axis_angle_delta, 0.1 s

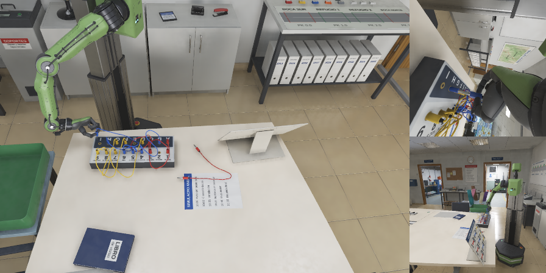R 68 -448 151, 88 -11 -46, 14 99 3, 2, tips 18 34 106, 20 57 108, 6 45 62, -10 44 55. Base. Camera 778 -1249 1358, -12 62 -77, 96 28 8

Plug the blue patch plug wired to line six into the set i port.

position: 0.0 0.0 0.0; gripper: 0.0; thumb: 0.2 1.0 -0.5; index: 0.0 -0.9 -0.5; middle: 0.0 0.0 0.0; ring: 0.0 0.0 0.0
base: 0.0 0.0 0.0
